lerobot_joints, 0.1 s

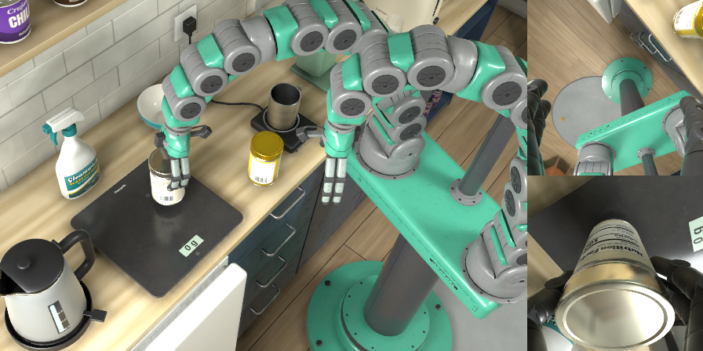R joints 11 10 1 17 -1 24 -95, 665 -347 1037, 16 -2 -99, 12 99 0, 68, tips 0 -44 145, 12 40 146, -12 42 147. L joints -29 5 -6 16 11 35 93, 427 -90 1182, 0 0 -100, -52 -85 0, 126, tips 0 75 145, 12 -74 147, -12 -74 147. Camera 1082 460 2251, -40 -45 -80, -83 56 9
{"right_j1.pos": 11.1, "right_j2.pos": 9.6, "right_j3.pos": 1.1, "right_j4.pos": 17.3, "right_j5.pos": -1.3, "right_j6.pos": 24.2, "right_j7.pos": -95.2, "right_grip.pos": 54, "right_thumb_x.pos": 0.0, "right_thumb_y.pos": -44.2, "right_thumb_z.pos": 145.1, "right_index_x.pos": 11.5, "right_index_y.pos": 40.4, "right_index_z.pos": 146.4, "right_middle_x.pos": -11.5, "right_middle_y.pos": 42.2, "right_middle_z.pos": 146.5, "left_j1.pos": -29.2, "left_j2.pos": 4.6, "left_j3.pos": -5.5, "left_j4.pos": 15.5, "left_j5.pos": 11.0, "left_j6.pos": 34.5, "left_j7.pos": 93.2, "left_grip.pos": 100, "left_thumb_x.pos": 0.0, "left_thumb_y.pos": 75.2, "left_thumb_z.pos": 145.4, "left_index_x.pos": 11.5, "left_index_y.pos": -74.1, "left_index_z.pos": 146.5, "left_middle_x.pos": -11.5, "left_middle_y.pos": -74.1, "left_middle_z.pos": 146.5}

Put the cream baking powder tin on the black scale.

{"right_j1.pos": 9.2, "right_j2.pos": 10.6, "right_j3.pos": 1.4, "right_j4.pos": 16.6, "right_j5.pos": -1.0, "right_j6.pos": 23.9, "right_j7.pos": -98.1, "right_grip.pos": 43, "right_thumb_x.pos": 0.0, "right_thumb_y.pos": -10.7, "right_thumb_z.pos": 137.3, "right_index_x.pos": 11.5, "right_index_y.pos": 13.5, "right_index_z.pos": 141.4, "right_middle_x.pos": -11.5, "right_middle_y.pos": 14.3, "right_middle_z.pos": 141.6, "left_j1.pos": -29.2, "left_j2.pos": 4.6, "left_j3.pos": -5.5, "left_j4.pos": 15.5, "left_j5.pos": 11.0, "left_j6.pos": 34.5, "left_j7.pos": 93.2, "left_grip.pos": 100, "left_thumb_x.pos": 0.0, "left_thumb_y.pos": 75.2, "left_thumb_z.pos": 145.4, "left_index_x.pos": 11.5, "left_index_y.pos": -74.1, "left_index_z.pos": 146.5, "left_middle_x.pos": -11.5, "left_middle_y.pos": -74.1, "left_middle_z.pos": 146.5}
